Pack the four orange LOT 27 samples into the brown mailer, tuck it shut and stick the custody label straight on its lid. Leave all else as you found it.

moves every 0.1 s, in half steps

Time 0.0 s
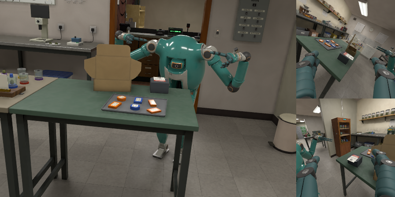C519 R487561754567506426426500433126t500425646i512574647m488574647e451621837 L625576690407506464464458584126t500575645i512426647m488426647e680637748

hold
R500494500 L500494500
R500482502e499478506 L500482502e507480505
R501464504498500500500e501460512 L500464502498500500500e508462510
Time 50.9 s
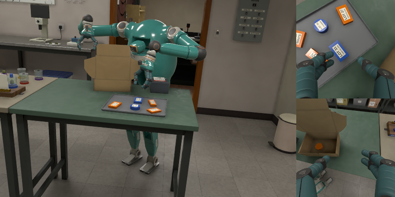C519 R403574702511577437402500482078t500452645i512547647m488547647e376557805 L496610617470592476428495569058t500538645i512463646m488463647e586565658

L415514409483478495500
L408516414484476494500
L404518418484474494500
L404516421483474495500
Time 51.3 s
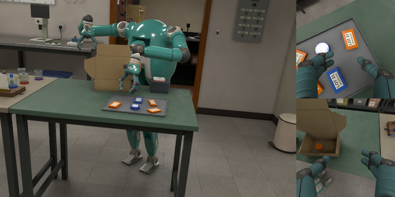C519 R403574702511577437402500482078t500452645i512547647m488547647e376557805 L478613598480590462417505556058t500538645i512463646m488463647e560568653

L416514426484474497500
L432508435486478498500
L456504453490484499500
L477500472493492502500
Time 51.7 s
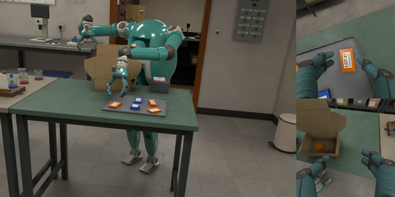C519 R403574702511577437402500482078t500452645i512547647m488547647e376557805 L467615586487588454411510544058t500538645i512463646m488463647e537566654

L491498486496496502500
hold
hold
hold
hold
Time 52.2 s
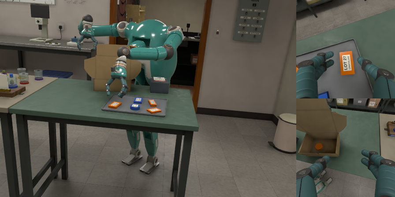C519 R403574702512577437402500482078t500452645i512547647m488547647e376557805 L465615585487587452410510542058t500538645i512463646m488463647e535566654

L501522501
L503544503500502500500
L504560504
L503558503
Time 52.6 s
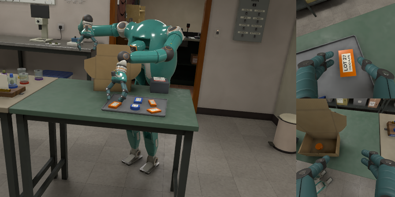C519 R403574702512577437402500482078t500452645i512547647m488547647e376557805 L466623585487587452410510543058t500538645i512463646m488463647e536569655

L502544504
L501526501
L500510500
hold
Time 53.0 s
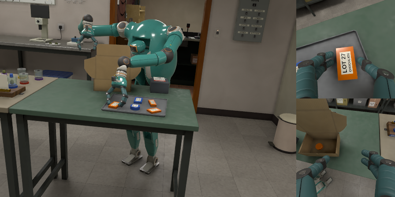C519 R403574702511577437402500482078t500452645i512547647m488547647e376557805 L466628585486586452410510543057t500537645i512463646m488463647e535572656

L503510500t500501501
hold
Lt500497501i500504500m500504500
L503506500t500489500i500512500m500512500
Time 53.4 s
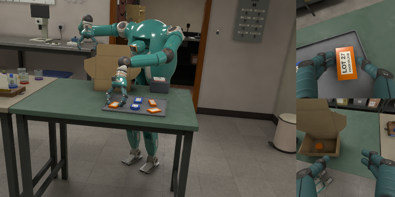C519 R403574702512577437402500482078t500452645i512547647m488547647e376557805 L466628585485586452410509543055t500536645i512463646m488464647e536572656

L503502500t500489500i500512500m500512500
Lt500497500i500501500m500501500
Lt500495499i500502499m500504499
Lt500490497i500505498m500508498
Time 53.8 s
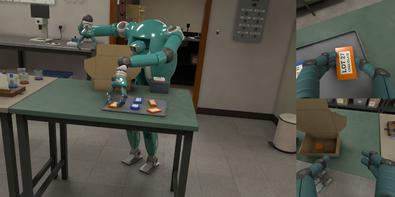C519 R403574702512577437402500482078t500452645i512547647m488547647e376557805 L466628585486587452410509543043t500530645i512471646m488470647e536572656

Lt500487496i500508498m500511497
Lt500487496i500509498m500512497
Lt500488497
hold
hold
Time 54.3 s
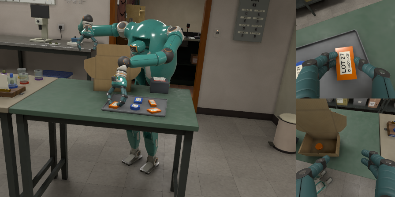C519 R403574702512577437402500482078t500452645i512547647m488547647e376557805 L466628585487587452410510543040t500528645i512472646m488470646e535572656

L506488505500502500500
L515474516501504501500
L532458536504508504500m500514497e572502488
L550452558506514505500t500491498i500500501m500514497
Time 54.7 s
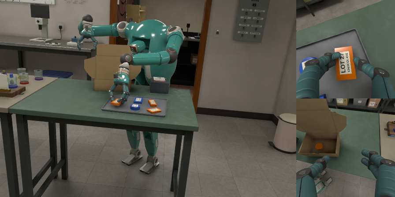C519 R403574701512577437402500482078t500452645i512547647m488547647e376557805 L470623589484587453412509546035t500527645i512481644m488469646e544572655

L565456574506518505500t500493499m500513498
L575468585509520505500t500491498m500514497
L578478593512520505500t500489497i500501499
L578482596513522503500i500502499m500515497
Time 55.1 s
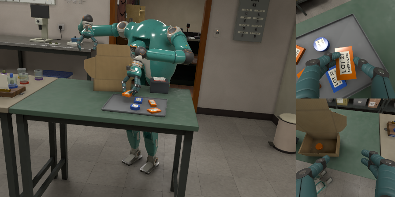C519 R403574702512577437402500482078t500452645i512547647m488547647e376557805 L484616607475588461419503558035t500527645i512480645m488469647e570570655

L577482594516522503500t500488497i500503500m500516497
L574484595519522503500i500502500
L571484598519522503500
L566482601520522502500
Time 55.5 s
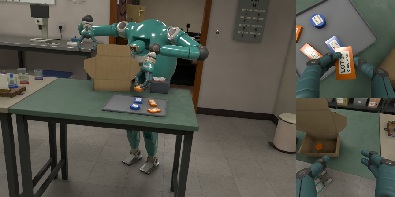C519 R403574702512577437402500482078t500452645i512547647m488547647e376557805 L500612628467591475429494570033t500526645i512482644m488469647e592563661

L555478604521520503500
L539478610521518503500
L518478612519516503500
L497476612516516503500
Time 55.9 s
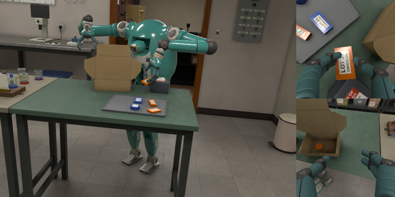C519 R403574702512577437402500482078t500452645i512547647m488547647e376557805 L509608651464593492439483577033t500526645i512483644m488468647e604554667

L468476608513512503500
L445480598507506504500
L423486587502502504500t500492498i500499500m500516496
L410490572497498503500t500496499i500496501m500513497
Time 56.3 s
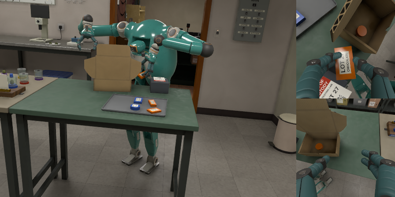C519 R403574702511577437402500482078t500452645i512547647m488547647e376557805 L498604673461592499444477580033t500526645i512483644m488468647e594561661

L394496553493494502500t500497499i500495501m500512497
L386504535486492501500m500511498
L382514513483490498500t500495499
L382522495479486497500t500493499
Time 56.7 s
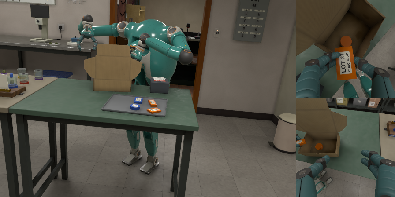C519 R403574702511577437402500482078t500452645i512547647m488547647e376557805 L475605681461591489440484578037t500528645i512478645m488470647e561572654

L388534479477484496500t500491498i500501500m500511498
L393542467476484494500t500490498i500502500m500512498
L405552459477486493500t500489497i500503499m500514497
L417560458480486493500t500488497i500504499m500515496
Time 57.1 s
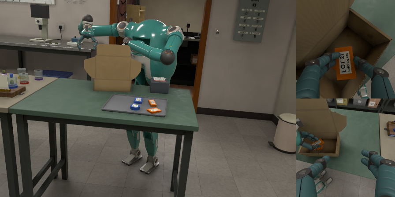C519 R403574702511577437402500482078t500452645i512547647m488547647e376557805 L454611675467590471432498573036t500527645i512479645m488469647e535574657

L437562463483488495500m500516496
L457556473489492498500t500488497m500517496
L476544482493496499500i500502500
L490534491
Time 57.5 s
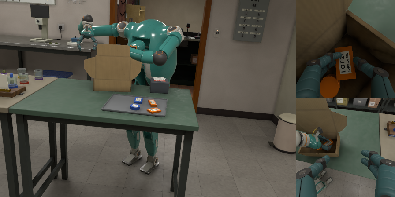C519 R403574702511577437402500482078t500452645i512547647m488547647e376557805 L441624668473587459426509567034t500527645i512483644m488469647e526577662

L494526495t500490497i500499500m500516496
L497524495500500500500t500494499i500496501m500513497
L498518496499498499500t500496499i500495501m500512497
L499512499t500495499m500511498
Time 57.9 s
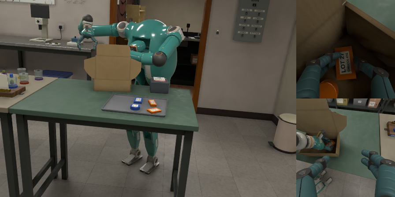C519 R403574702511577437402500482078t500452645i512547647m488547647e376557805 L440628667473587458426510567035t500527646i512481645m488469647e525579663

L500510500500500500500t500494498i500499500m500513497
Lt500493499i500502500m500514497
Lt500491498m500515497
Lt500490497i500503499m500516496
Lt500492498m500513497
L500508500t500497500i500501500m500504500
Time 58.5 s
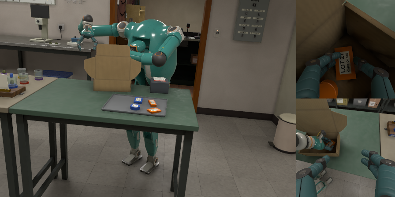C519 R403574702512577437402500482078t500452645i512547647m488547647e376557805 L440629667473586457426510567034t500526645i512482644m488469647e525579663

L501504499t500501500i500498500m500499500
L501500499t500503500i500496501m500498500
L501496499t500505500i500494501m500498500
L501492501t500505500i500494501m500497500
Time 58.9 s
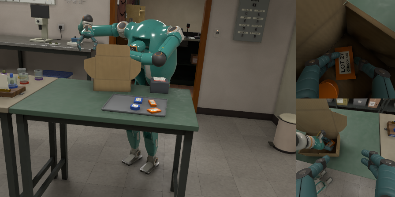C519 R403574701512577437402500482078t500452645i512547647m488547647e376557805 L440628667473587458426510567041t500530645i512478645m488466647e525579663

L504484501t500505500i500491501m500497500
L517466507503504500500t500507500i500488501m500495500
L536448513507508501500i500490501m500498500e533488481
L561438525513514503500i500493501
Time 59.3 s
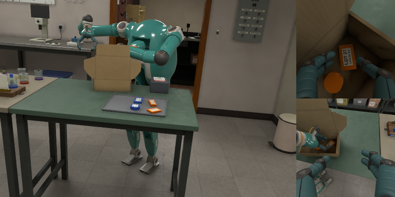C519 R403574702512577437402500482078t500452645i512547647m488547647e376557805 L446620670471588462429507570055t500537645i512466646m488462647e528577660

L581438532517518502500
L596442534519520503500i500498500
L604448533521520503500m500501500
L611458531521522503500
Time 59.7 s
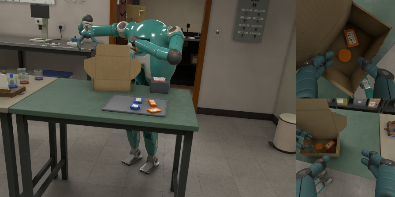C519 R403574702512577437402500482078t500452645i512547647m488547647e376557805 L466607677464591479440494580057t500537645i512464647m488463647e548573654

L614464526521522503500
L614474513521520503500
L615480497520518502500
L609492473516514500500
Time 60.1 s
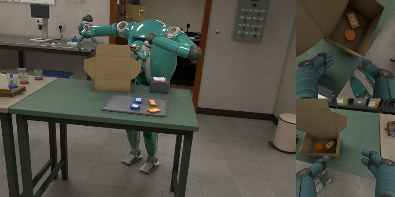C519 R403574702512577437402500482078t500452645i512547647m488547647e376557805 L490602679460592497452482586057t500537645i512464647m488463647e579565656

L599504449510510501500
L580516424
L561522407499500499500
L545526395493496499500
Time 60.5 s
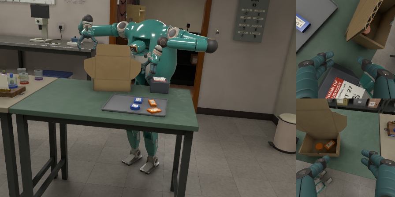C519 R403574702512577437402500482078t500452645i512547647m488547647e376557805 L507606662460592499454480587057t500537645i512464647m488463647e604552666

L531528389487496499500
L524524385483496501500
L520520384479498503500
L515514383478500504500
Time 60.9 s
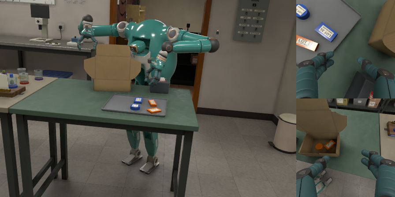C519 R403574702512577437402500482078t500452645i512547647m488547647e376557805 L512610637459590487453491588057t500537645i512464647m488463647e607552668

L510510383476500506500
L507508383476500506500
L505508382478502507500
L501508381481500507500
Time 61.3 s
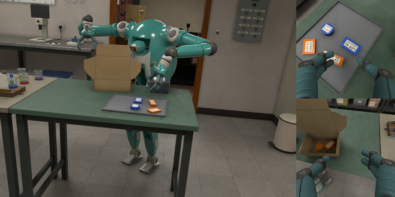C519 R403574702511577437402500482078t500452645i512547647m488547647e376557805 L513612611454585474454503589057t500537645i512464647m488463647e604557667

L501510381481498507500
L505512382483498504500
L510512386486498504500
L516508400492500503500
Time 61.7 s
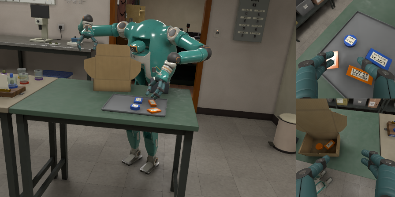C519 R403574702511577437402500482078t500452645i512547647m488547647e376557805 L515614589452581465453510588057t500537645i512464647m488463647e595564662

L522504415495500503500
L519500442495500503500
L514500469
L508500488
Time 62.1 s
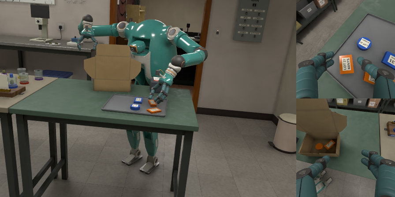C519 R403574701511577437402500482078t500452645i512547647m488547647e376557805 L519614575451579463453512588057t500537645i512464647m488463647e589566660

L503500497499500499500
hold
hold
L501520499
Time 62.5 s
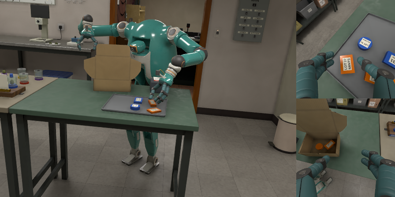C519 R403574702512577437402500482078t500452645i512547647m488547647e376557805 L519614575451579463453512587057t500537645i512464647m488463647e588566660

L501542499500502500500
L501560499
L501560499
L503546500
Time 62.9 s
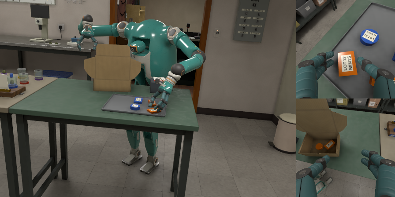C519 R403574701512577437402500482078t500452645i512547647m488547647e376557805 L519627575451579463454512588057t500537645i512464647m488463647e586572660

L503526500
hold
L499506501
hold
Lt500501501
Lt500497501i500504500m500505500
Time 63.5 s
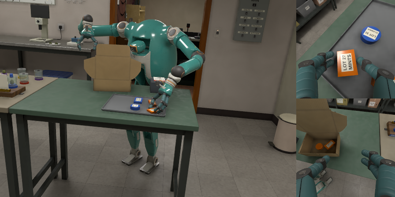C519 R403574702512577437402500482078t500452645i512547647m488547647e376557805 L519628575450579463454512588056t500537645i512464647m488463647e586573661

L500504500t500488501i500512500m500512500
Li500512500m500512499
L501502499t500496499i500503499m500503499
Lt500493498i500503499m500506498
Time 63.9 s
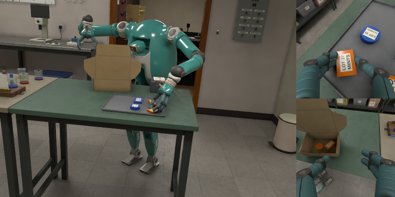C519 R403574702512577437402500482078t500452645i512547647m488547647e376557805 L519628575450579463454512588041t500530646i512474646m488470647e586573660

Lt500488496i500506498m500510497
Lm500511498
Lt500487497i500507499m500513498
Lm500515497
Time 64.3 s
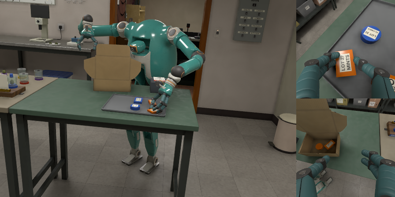C519 R403574702512577437402500482078t500452645i512547647m488547647e376557805 L520628575451579463454512588036t500527645i512479645m488469647e586573661

Lt500491498i500502500m500514497
Lt500496499i500497501m500512498
Lt500497499i500495501m500510498
L499488507501502501500i500496501
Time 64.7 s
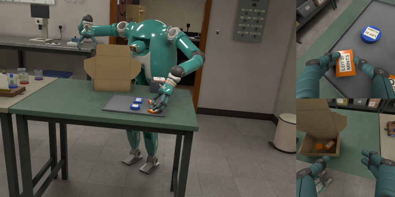C519 R403574702512577437402500482078t500452645i512547647m488547647e376557805 L520628575451579463454513588036t500528645i512480645m488469647e586573661

L496472520501506501500
L494454546501512501500
L495448575503518500500
L495456600503524500500t500494499
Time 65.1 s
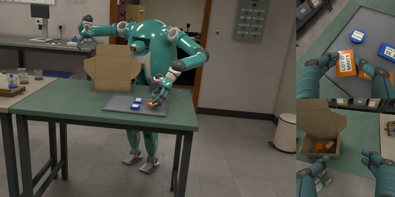C519 R403574701512577437402500482078t500452645i512547647m488547647e376557805 L518620584448579468461511591038t500529645i512477646m488470647e594568663

L494468615504528501500t500493498i500501499m500510498
L496478622506528502500t500491498i500502499m500511498
L501482623506526502500t500490498i500503499m500512498
L503484623506524502500t500489497i500503499m500514497
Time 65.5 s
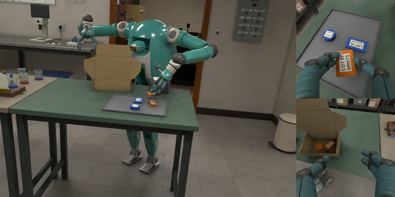C519 R403574702512577437402500482078t500452645i512547647m488547647e376557805 L518614610442579481479509597037t500528645i512479645m488469647e608559670

L506484623509524502500t500488497i500504499m500515496
L506484623509524502500t500489497
L505482622509524502500t500488497m500517496
L498476621509526502500
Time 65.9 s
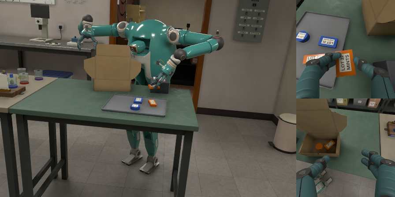C519 R403574702512577437402500482078t500452645i512547647m488547647e376557805 L519611636439579495496504600034t500527645i512482644m488469647e616547677

L489472618508526499500
L476468615508526499500
L464464610508528499500
L451462604507528498500t500491498i500499501m500515497
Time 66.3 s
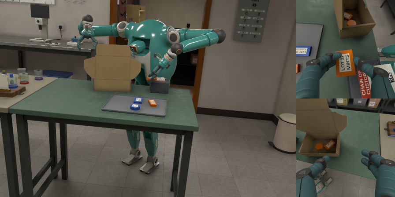C519 R403574702512577437402500482078t500452645i512547647m488547647e376557805 L514604662440579511516498599034t500527645i512482644m488469647e617538679

L438462595507526498500t500492498i500498501m500514497
L422466583504522498500t500493499i500497501m500513498e440610441
L409474569501518499500t500496499i500496501m500511498e408616429
L395490546499508499500
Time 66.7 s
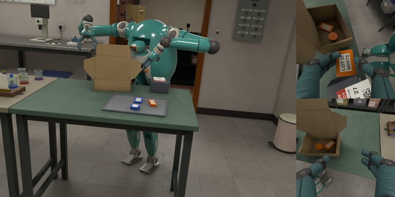C519 R403574702511577437402500482078t500452645i512547647m488547647e376557805 L498597680444580523532495595036t500528646i512480645m488470647e605557668

L388506524494496500500m500510498
L390528501489482504500t500494499
L395546482485474505500t500492498i500501500m500510498
L410564469485470505500t500491498m500511498
